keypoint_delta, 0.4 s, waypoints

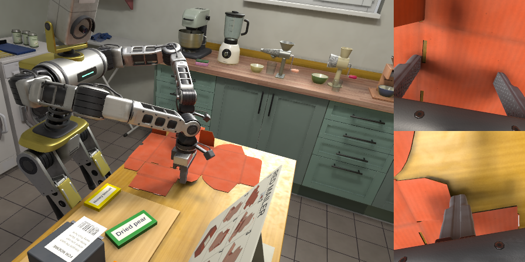R 16 624 820, 0 100 -1, -28 -1 -96, 0. L 7 633 1076, 0 100 0, -31 0 -95, 100. Base. Camera 648, 5 47 88, 99 -10 0

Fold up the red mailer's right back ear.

R508467521500500502500500502 L501514500498500496501500505 B500500500
